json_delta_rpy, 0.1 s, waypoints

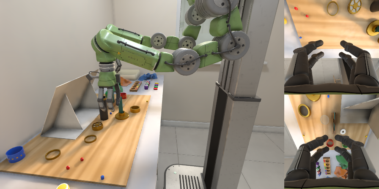R 597 -171 1053, 0 0 -100, 100 0 0, 16, tips 18 -16 146, 18 16 146, -18 15 146, -18 -15 146. L 468 265 998, 0 0 -100, -2 -100 0, 43, tips 19 30 146, 18 -30 147, -18 -30 147, -18 30 146. Base. Camera 241 830 1260, 15 -93 -34, -99 -15 -2

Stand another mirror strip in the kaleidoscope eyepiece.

{"right": {"position": {"x": -0.6, "y": -0.6, "z": -37.2}, "rotation": {"roll": 0.0, "pitch": -0.1, "yaw": 0.4}, "thumb": {"thumb_x": 0.0, "thumb_y": 0.3, "thumb_z": 0.0}, "index": {"index_x": 0.0, "index_y": -0.1, "index_z": 0.0}, "middle": {"middle_x": 0.0, "middle_y": -0.3, "middle_z": 0.0}, "ring": {"ring_x": 0.0, "ring_y": 0.3, "ring_z": 0.0}}, "left": {"position": {"x": -0.2, "y": 0.0, "z": -37.2}, "rotation": {"roll": 0.0, "pitch": -0.2, "yaw": -0.4}, "grip": 0.35, "thumb": {"thumb_x": -0.2, "thumb_y": 0.7, "thumb_z": -0.1}, "middle": {"middle_x": 0.0, "middle_y": -0.1, "middle_z": 0.0}, "ring": {"ring_x": 0.0, "ring_y": 0.7, "ring_z": -0.1}}, "base": {"forward": 0.0, "left": -0.4, "turn_left": 0.0}}
